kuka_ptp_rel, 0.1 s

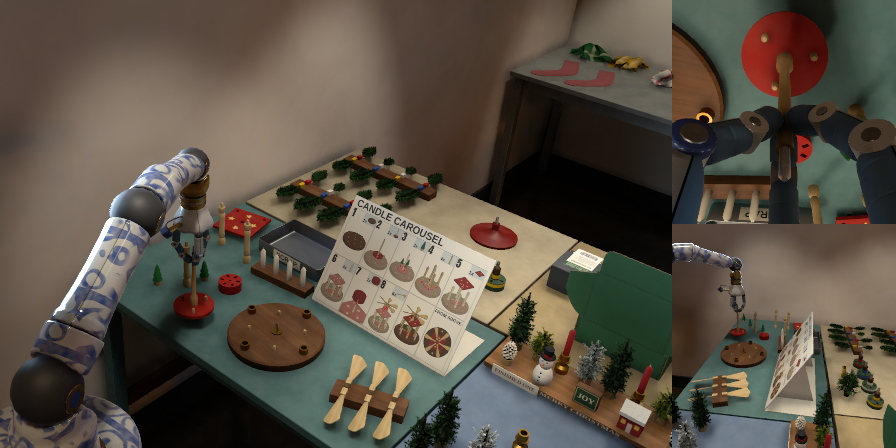R joints -13 53 16 54 -13 74 -34, 635 207 925, 1 0 -100, 50 87 1, 4, tips 0 -9 146, 9 5 146, -9 5 146. Torso joints 492. Base. Camera -489 -816 1937, 75 43 -51, 54 -84 9

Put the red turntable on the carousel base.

PTP_REL {A1 2.19, A2 -3.50, A3 0.19, A4 4.81, A5 0.57, A6 -1.20, A7 -1.00}
GRIP(2.0)
SET_thumb({thumb_x 0.0, thumb_y 1.0, thumb_z -0.7})
SET_index({index_x -1.7, index_y -1.4, index_z -1.3})
SET_middle({middle_x 1.2, middle_y -0.9, middle_z -1.1})
